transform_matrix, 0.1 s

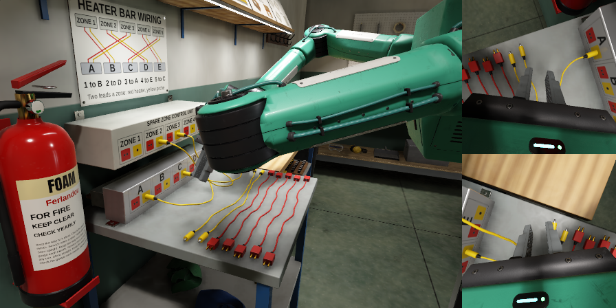R 623 -245 121, 24 -44 -86, -87 -49 0, 23. L 610 171 138, 25 43 -87, 87 -49 0, 23. Base. Camera 272 812 424, 35 -89 -30, -93 -38 3
right matrix: 0.420 -0.874 0.243 0.623 -0.755 -0.485 -0.442 -0.245 0.504 0.003 -0.864 0.121; gripper: 0.023
left matrix: 0.422 0.872 0.247 0.610 0.756 -0.490 0.435 0.171 0.500 0.003 -0.866 0.138; gripper: 0.023
base: 0.000 0.000 0.000

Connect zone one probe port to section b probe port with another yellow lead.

right matrix: 0.290 -0.942 0.166 0.611 -0.814 -0.334 -0.476 -0.246 0.504 0.004 -0.864 0.098
left matrix: 0.292 0.941 0.171 0.606 0.815 -0.339 0.470 0.205 0.500 0.002 -0.866 0.117
